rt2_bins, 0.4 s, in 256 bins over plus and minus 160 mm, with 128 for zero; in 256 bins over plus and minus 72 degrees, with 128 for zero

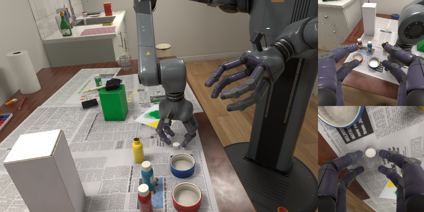R 543 -191 30, -9 -4 -100, 34 -94 0, 36, tips 22 -27 176, 22 28 175, -22 28 175, -22 -28 175. L 555 -32 258, 75 -47 -46, -54 -84 -2, 60, tips 22 40 176, 22 -39 176, -22 -39 176, -22 39 176. Camera 1059 197 536, -64 -58 -49, -64 76 -7

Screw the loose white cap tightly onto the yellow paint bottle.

0 128 128 120 128 128 128 197 128 125 130 128 132 130 128 132 130 128 124 130 128 128 128 128 128 128 154 128 128 128 128 128 128 128 128 128 128 128 128
